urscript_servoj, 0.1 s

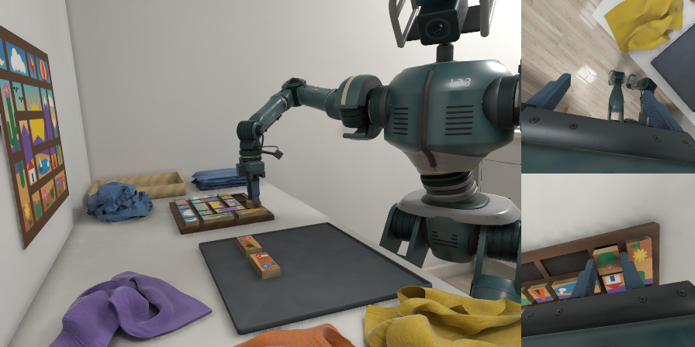R joints 62 116 -82 126 -90 69 -140, 225 -481 49, 0 0 -100, 49 87 0, 36. L joints 135 58 -110 106 -62 103 -133, 394 282 295, 0 0 -100, 0 -100 0, 110. Torso joints 331. Base. Camera 1042 314 338, -72 -67 -18, -67 74 -6
servoj([1.0807, 2.0273, -1.4281, 2.2056, -1.5779, 1.2035, -2.4386]) # right
rq_move(172) # right
servoj([2.3614, 1.0140, -1.9135, 1.8476, -1.0892, 1.7891, -2.3251]) # left
rq_move(0) # left
set_torso([0.331])
set_base([0.000, 0.000, 0.0000])

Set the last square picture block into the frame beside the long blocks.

servoj([1.0780, 2.0243, -1.4338, 2.2035, -1.5825, 1.1954, -2.4366]) # right
rq_move(183) # right
set_base([0.000, 0.000, -0.0001])
